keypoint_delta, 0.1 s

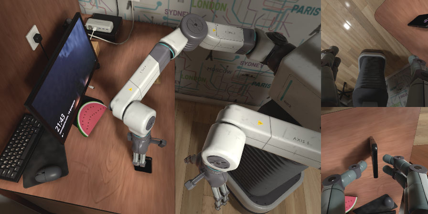R -45 851 345, -1 100 -9, -18 -9 -98, 29, tips 0 -23 145, 12 23 146, -12 23 146. L 141 699 207, 0 100 0, -56 0 83, 126, tips 0 75 145, 12 -74 147, -12 -74 147. Camera 1020, 2 84 55, 100 -3 0

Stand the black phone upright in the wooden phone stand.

R500528500500499493502500507t500503501i500496501m500496501 L500500500500500500500500500
